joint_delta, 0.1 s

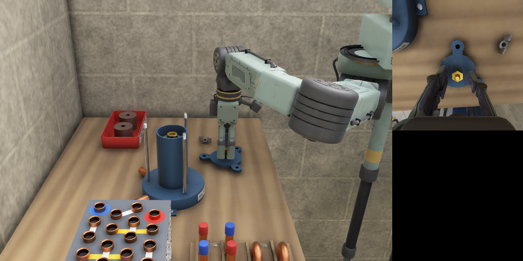R joints -67 103 82 137 -105 -86 -69, 547 -21 37, 0 0 -100, -2 -100 0, 44. Torso joints 619. Base. Camera 563 933 568, 6 -89 -45, -100 -7 0

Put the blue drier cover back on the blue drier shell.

R501496511503512506498500 T499 B500500500
